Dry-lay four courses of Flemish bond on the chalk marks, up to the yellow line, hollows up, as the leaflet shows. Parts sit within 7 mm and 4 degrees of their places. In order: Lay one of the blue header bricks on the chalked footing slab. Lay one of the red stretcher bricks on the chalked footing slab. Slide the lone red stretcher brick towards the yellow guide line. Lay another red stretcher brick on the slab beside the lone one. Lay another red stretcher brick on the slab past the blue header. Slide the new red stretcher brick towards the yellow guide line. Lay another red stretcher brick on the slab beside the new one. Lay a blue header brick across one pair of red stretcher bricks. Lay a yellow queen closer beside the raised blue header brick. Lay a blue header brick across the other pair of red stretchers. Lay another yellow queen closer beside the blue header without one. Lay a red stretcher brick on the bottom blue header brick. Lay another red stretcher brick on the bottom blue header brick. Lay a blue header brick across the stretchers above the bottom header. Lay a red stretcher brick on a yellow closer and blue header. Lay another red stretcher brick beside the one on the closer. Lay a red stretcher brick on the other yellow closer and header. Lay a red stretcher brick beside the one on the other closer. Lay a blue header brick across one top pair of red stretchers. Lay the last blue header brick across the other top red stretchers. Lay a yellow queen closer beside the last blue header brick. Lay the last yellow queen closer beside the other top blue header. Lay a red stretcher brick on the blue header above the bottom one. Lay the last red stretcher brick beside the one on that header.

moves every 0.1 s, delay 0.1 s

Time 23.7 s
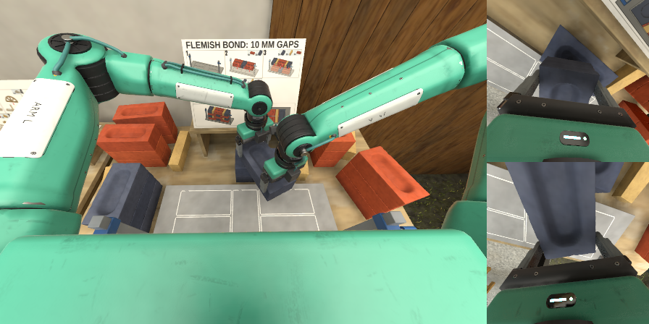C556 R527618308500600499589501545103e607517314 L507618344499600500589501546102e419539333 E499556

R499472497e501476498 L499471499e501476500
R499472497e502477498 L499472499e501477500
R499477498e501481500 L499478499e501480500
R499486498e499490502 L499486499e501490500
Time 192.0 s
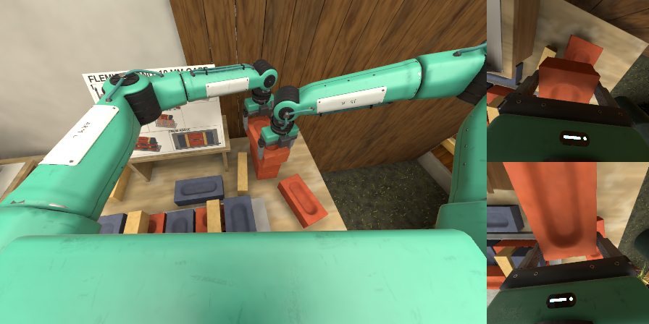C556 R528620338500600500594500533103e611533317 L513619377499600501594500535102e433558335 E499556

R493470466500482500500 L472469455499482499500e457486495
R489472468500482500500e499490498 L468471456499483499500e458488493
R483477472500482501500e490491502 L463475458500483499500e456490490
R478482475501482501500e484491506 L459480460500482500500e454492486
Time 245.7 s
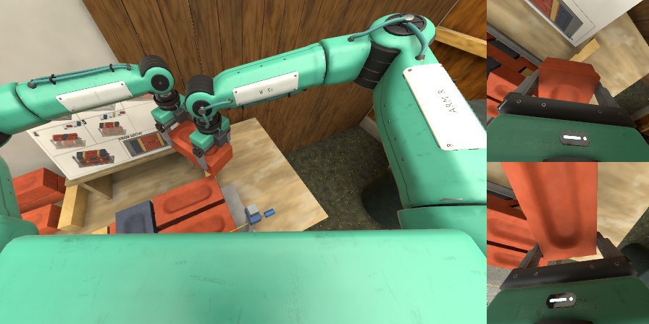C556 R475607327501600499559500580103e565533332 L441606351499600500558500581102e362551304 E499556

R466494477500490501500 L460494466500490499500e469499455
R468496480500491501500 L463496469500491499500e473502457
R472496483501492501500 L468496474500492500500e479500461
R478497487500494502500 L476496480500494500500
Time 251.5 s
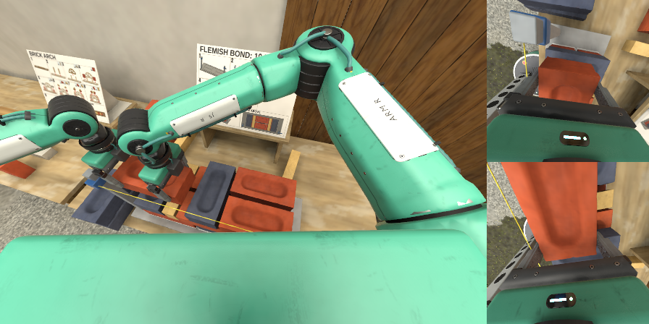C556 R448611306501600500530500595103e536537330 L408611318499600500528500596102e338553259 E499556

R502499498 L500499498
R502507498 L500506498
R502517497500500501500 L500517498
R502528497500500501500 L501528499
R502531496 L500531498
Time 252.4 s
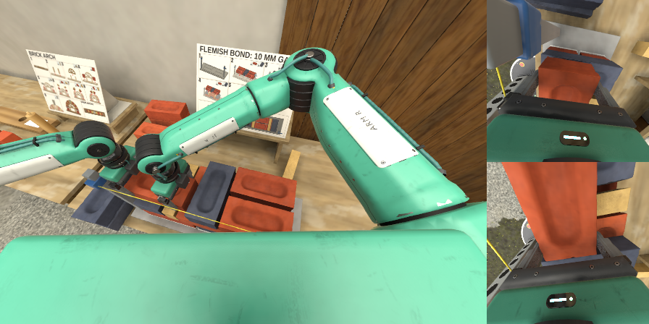C556 R448628304500600500530500596103e533546330 L408628316500600500528500596102e338556258 E499556

R501505488 L499504489
R502508495500499500510 L501507495501499501510
R504504498501499500503 L502504497502499500503
hold
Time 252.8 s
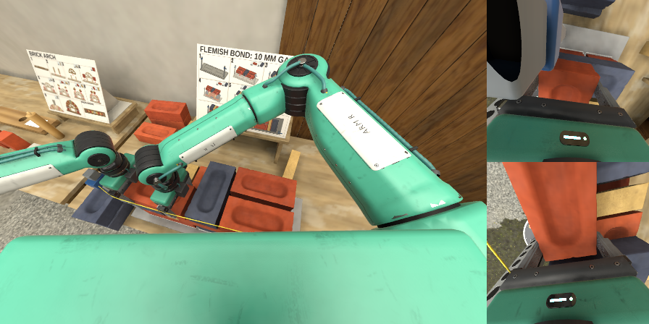C556 R447632300500600500530500595109e531548330 L407631312499600499529501596108e337557256 E499556

R501500498500499500500
hold
hold
hold
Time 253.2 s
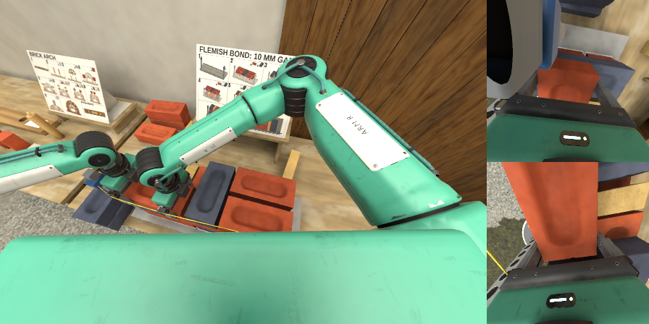C556 R447633300500600500529500596105e530548330 L407631312499600499529501596104e337557256 E499556

hold
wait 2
R501482498 L501485497
R502467500 L502470499
R507467509 L506469507502498500500
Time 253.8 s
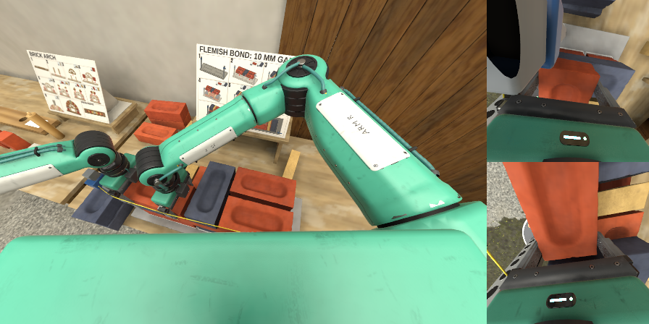C556 R447630300500600499529501596105e531547330 L407629312499600499529501596104e337556255 E499556

R513477519500500500505 L513476517501498500505e505495524
R522484531500499500500 L521483528e510495541
R527488538500498500500 L527487536500498501500
R530492541500498500500 L530491538
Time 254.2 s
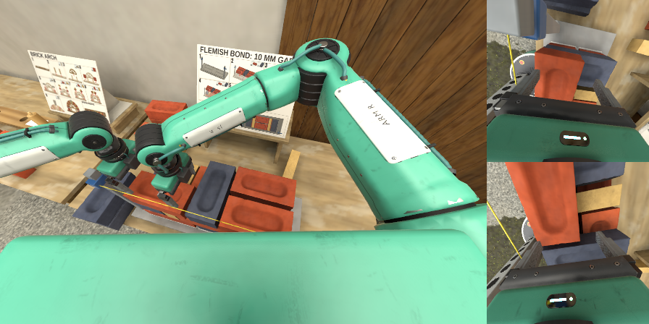C556 R454619310500600500528500596110e543541333 L413619322499600501527500596109e341554270 E499556

R531493541500498500500 L531493538500498500500
R532495540500498500500 L531495536500498500500
R533497539500498500500 L532496536500498500500
R533499539500498500500 L532499536501498500500
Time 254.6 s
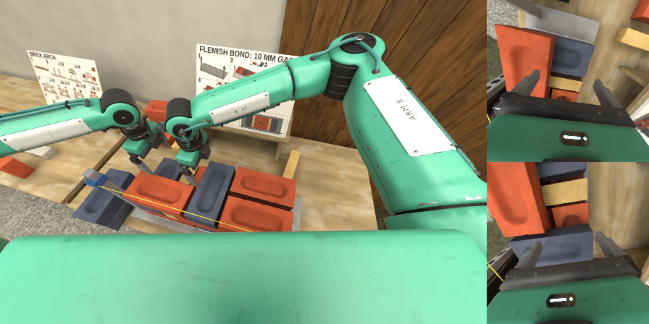C556 R466617326499600499525501597110e559540334 L426616337499600500524500597109e351555289 E499556

R533501539501498499500 L533501536501497500500
R533504538501498499500 L533503535e531501539
R531507536500498500500 L531506533501498500500e532501536
R528509531500498500500 L527509528501498500500
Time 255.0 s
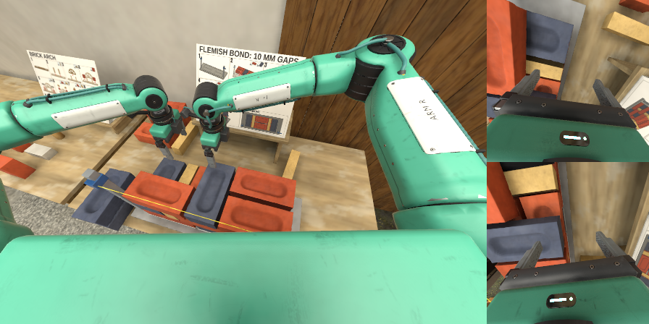C556 R478618341500600500523500597110e569541333 L438617350499600500521500598109e360556302 E499556

R523510524500498500500 L522511522
R517509517 L516509515
R512508511 L511507510
R508505506 L508504506500499500500
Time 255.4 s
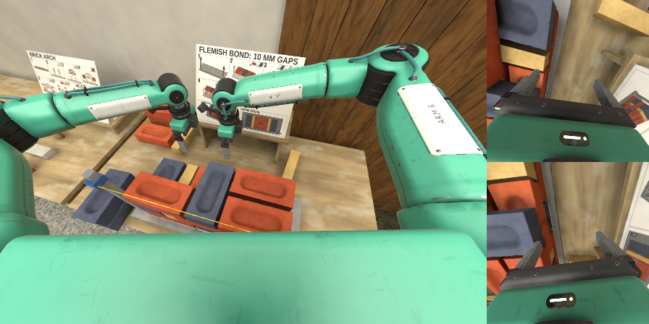C556 R488622351500600499520501598110e576544332 L447621360499600500519500598109e370558311 E499556

R505502503 L505502503
R503501501 L503501501
hold
hold
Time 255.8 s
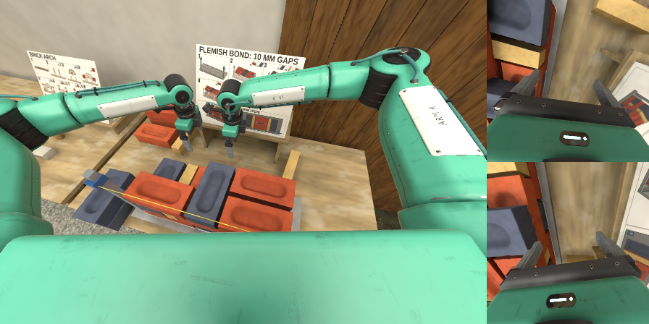C556 R490624354500600499520501598110e578546332 L449623363499600500519500598109e372559313 E499556

hold
hold
hold
R500499500
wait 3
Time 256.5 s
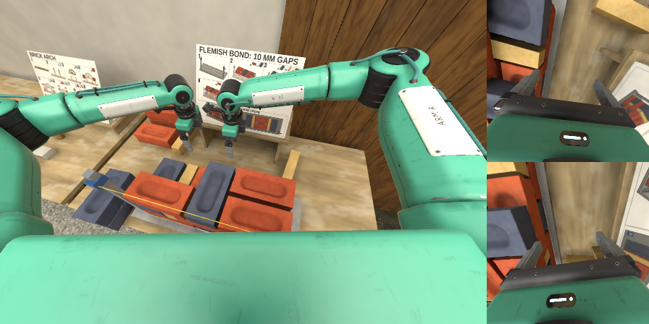C556 R490624354500600499520501598110e578546332 L449623363499600500519500598109e372559313 E499556

B501502500
B503508500
B506517500
B509526500
L497500500500500499500 B513534500
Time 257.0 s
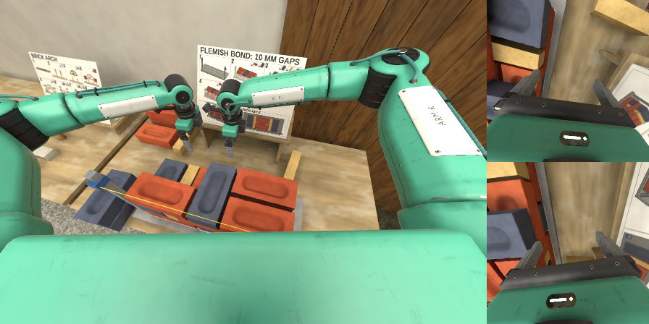C556 R490624354499600499520501598110e576546333 L449623363498600500519500598109e371559314 E499556

B516542500
B518548499
B520555499
B522560499
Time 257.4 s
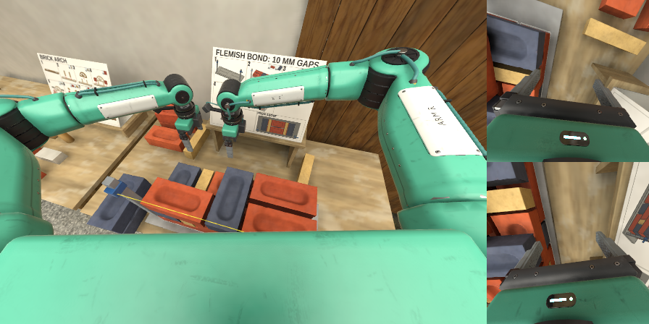C556 R490625354500600499520501598110e574546333 L449623363499600500519500598109e368559314 E499556

B523563500
B525567500
B525567500
B525568499
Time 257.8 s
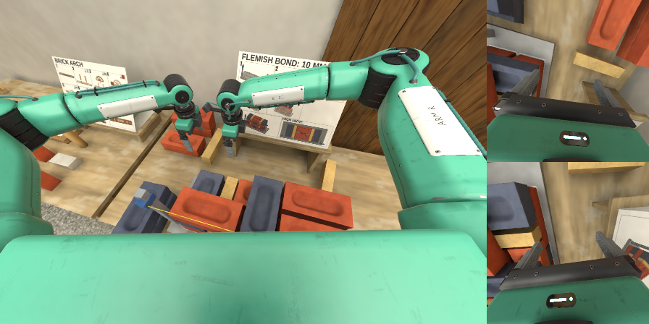C556 R490624354500600499520501598110e578546332 L449623363499600500519500598109e372559313 E499556

B525567499
B524564499
B522561500
B520556500
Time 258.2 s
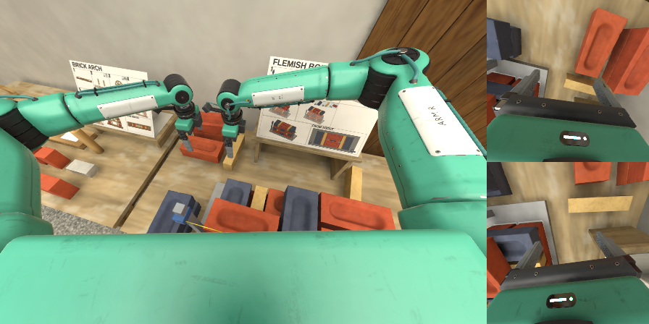C556 R490624354500600499520501598110e578546332 L449623363500600500519500598109e372559313 E499556

B518550500
B516543500
B513535500
B510526500
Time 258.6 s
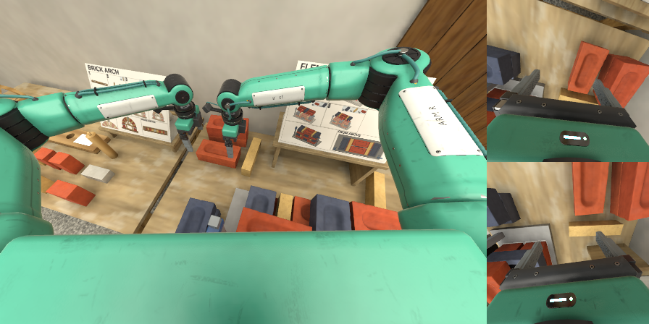C556 R491624354500600499520501598110e579546332 L450623363500600500519500598109e373559313 E499556

B507518499
B503509500
hold
hold
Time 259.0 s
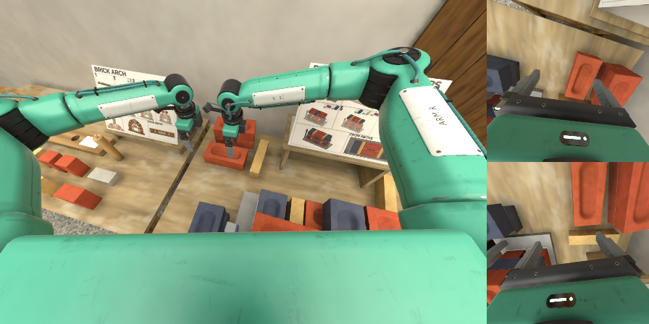C556 R491625354500600499520501598110e579545332 L450623362500600500519500598109e373559313 E499556

hold
hold
R502501507 L502501506
R506502515 L506502514
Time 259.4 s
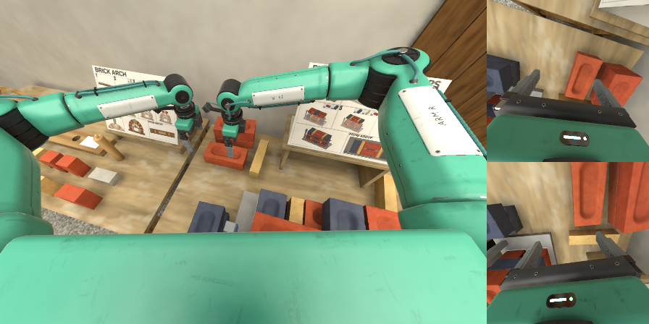C556 R490624354500600499520501598110e577546332 L449623363499600500519500598109e372559313 E499556

R511505526500499500500 L512505526
R515508536 L515507535500499500500
R517509543 L517509541
R518509546500499500500 L517509545501499500500
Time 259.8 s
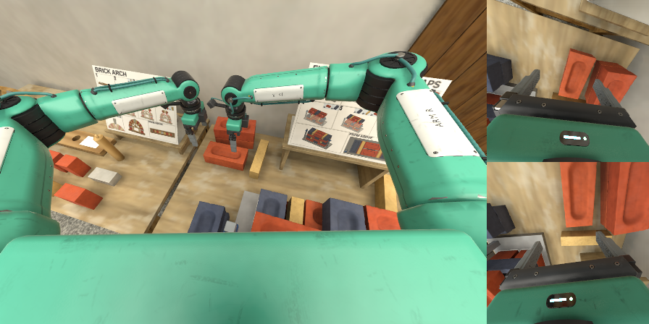C556 R495627367500600499519501598110e578549332 L454626375500600499518501598109e383561321 E499556

R517509546 L517509545501499500500e541505522
R517510547501499500500 L517509545e544504521
R517509546501499500500 L517509545501499500500
R517509545501499500500 L517509545
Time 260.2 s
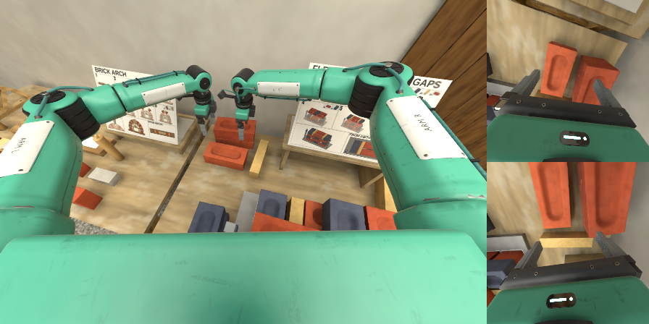C556 R501631384500600498518502598110e576553333 L460630391500600499517501599109e395563326 E499556

R514508540501499500500 L515508539501499500500
R512507533 L512506532
R508504523501499500500 L509504523502499501500
R505502515 L506502515
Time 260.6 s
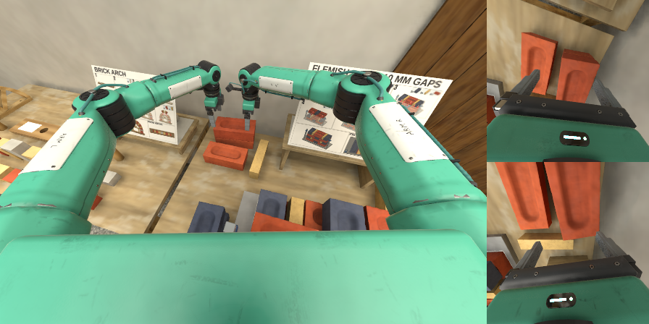C556 R508635400500600498517502599110e568558333 L466634408500600498516502599109e415566332 E499556

R503501509 L504501509
R503501506 L502500506
hold
R500499500 L500499500
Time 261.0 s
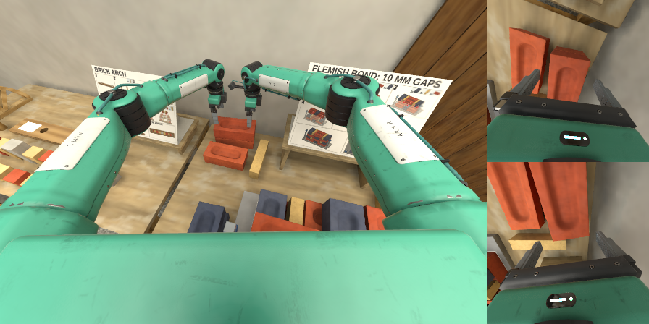C556 R510636406500600499516501599110e565560333 L469635413500600500515500599109e423567333 E499556

hold
hold
R500506498 L500506499
R501515498 L500515499
R501527498 L500526499
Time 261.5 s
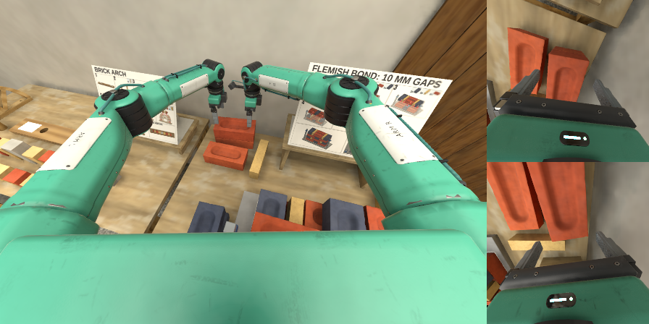C556 R510638406500600499516501599110e564562333 L469637414499600500515500599109e424568333 E499556

R501533499 L500532499
R500533499 L500531499
R500526499 L500526499500500500500e520512498
R500517498 L500518498
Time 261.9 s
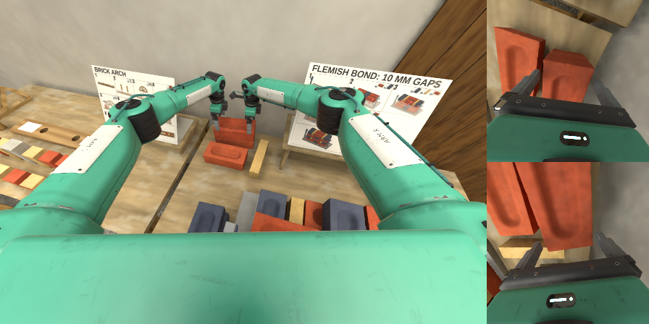C556 R510650406500600499516501599110e560568332 L468648414500600500515500599109e428574332 E499556

R501511498 L499510498
R501505498 L500504497
hold
L500499498
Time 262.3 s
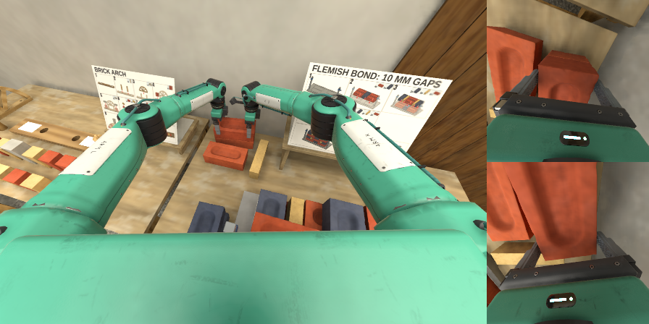C556 R510656406500600499516501599110e558572332 L468654414500600500515501599109e431576332 E499556

R500498499500500500460 L500499498500500500460
R500498499500500500460 L500499498500500500460
R500499498500500500460 L500498499500500500460
R500499498500500500490 L500498499500500500490
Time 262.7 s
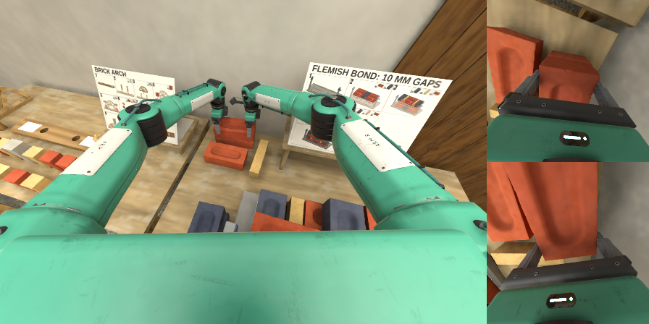C556 R510656407500600499516501599103e558572332 L468654414499600499515501599102e431576332 E499556

R500499498500500500490 L500498499500500500490
R500499498500500500490 L500498499500500500490
hold
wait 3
R500491498 L500490498
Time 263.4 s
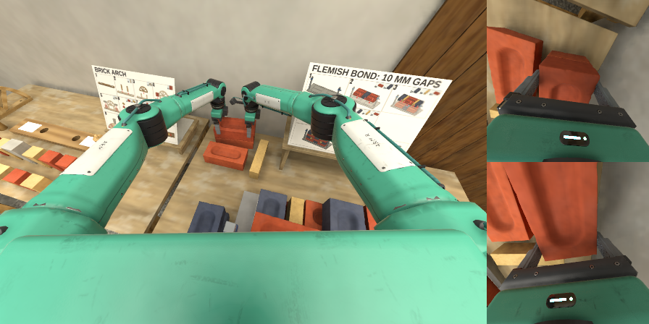C556 R510656407500600499517501599103e558572332 L468654414499600499515501599102e431576332 E499556

R501481496 L501481497
R504466487500501501500 L504466490501501500500
R508455476501502501500 L508454480501502500500
R511448465501503501500 L512448471501503500500
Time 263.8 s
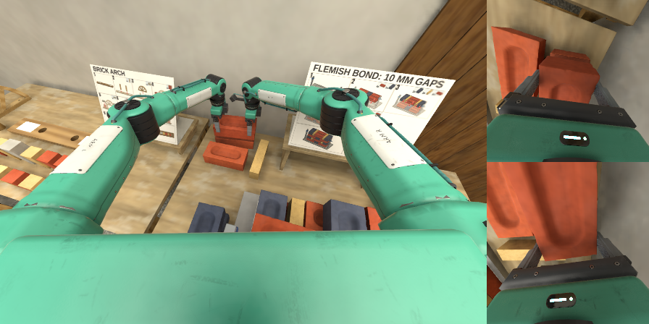C556 R511649402500600499518501598103e564568331 L470647410499600499517501599102e426573330 E499556

R512452461500503501500e541468496 L514452468501504499500e474478499
R513458459500504501500e539472493 L515458466500504499500e478479498
R513462458499504501500e537475492 L515462465500504499500e482482498
R514463457499504501500e535478490 L516463464500504500500e487486498
